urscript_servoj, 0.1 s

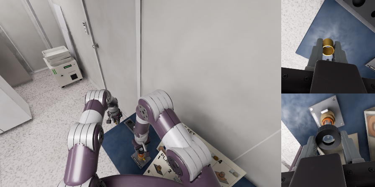R joints -38 53 3 114 -1 10 5, 343 31 166, 0 0 -100, 56 -83 0, 51. L joints 5 66 11 70 0 32 -26, 545 236 127, 1 0 -100, -35 -94 -1, 23. Torso joints 923. Base. Camera 26 8 953, 71 6 -70, 8 -100 0
servoj([-0.6629, 0.9237, 0.0577, 1.9955, -0.0196, 0.1671, 0.0840]) # right
rq_move(117) # right
servoj([0.0947, 1.1532, 0.1952, 1.2252, -0.0019, 0.5544, -0.4527]) # left
rq_move(192) # left
set_torso([0.923])
set_base([0.000, 0.000, 0.0000])

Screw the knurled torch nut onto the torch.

servoj([-0.6624, 0.9388, 0.0627, 1.9860, -0.0226, 0.1554, 0.0861]) # right
rq_move(144) # right
rq_move(255) # left
